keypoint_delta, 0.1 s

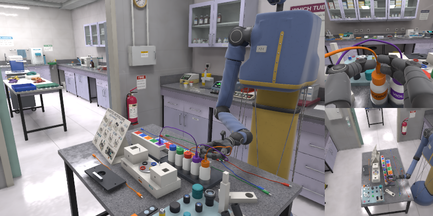R 206 520 992, -77 5 -64, -63 9 77, 3, tips 0 -17 158, 15 4 160, -15 13 161. Base. Camera 690, 0 27 96, 100 1 0

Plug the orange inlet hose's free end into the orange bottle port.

R502510501496502504502501498t500513493i500489494m500488493 B500500500
